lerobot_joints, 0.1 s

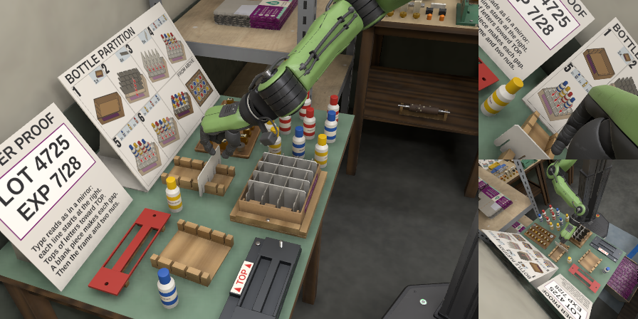R joints -18 52 101 -78 77, 353 -555 98, -11 -27 -96, 48 -86 19, 4, tips 15 33 125, 16 60 125, 7 43 74, -10 41 66. Torso joints 805. Base. Camera 871 25 688, -55 -56 -62, -68 73 -5
{"j1.pos": -17.6, "j2.pos": 52.4, "j3.pos": 100.6, "j4.pos": -77.5, "j5.pos": 77.0, "grip.pos": 4, "thumb_x.pos": 14.8, "thumb_y.pos": 32.6, "thumb_z.pos": 124.8, "index_x.pos": 15.8, "index_y.pos": 60.1, "index_z.pos": 125.3, "middle_x.pos": 6.6, "middle_y.pos": 43.3, "middle_z.pos": 74.0, "ring_x.pos": -9.9, "ring_y.pos": 40.7, "ring_z.pos": 65.9, "t1.pos": 804.8, "forward.pos": 0.0, "left.pos": 0.0, "turn_left.pos": 0.0}

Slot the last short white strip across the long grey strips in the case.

{"j1.pos": -11.6, "j2.pos": 50.5, "j3.pos": 94.9, "j4.pos": -82.0, "j5.pos": 77.3, "grip.pos": 4, "thumb_x.pos": 14.8, "thumb_y.pos": 32.2, "thumb_z.pos": 124.8, "index_x.pos": 15.7, "index_y.pos": 60.0, "index_z.pos": 125.3, "middle_x.pos": 6.5, "middle_y.pos": 43.3, "middle_z.pos": 74.1, "ring_x.pos": -9.9, "ring_y.pos": 40.7, "ring_z.pos": 66.0, "t1.pos": 804.9, "forward.pos": 0.0, "left.pos": 0.0, "turn_left.pos": 0.0}
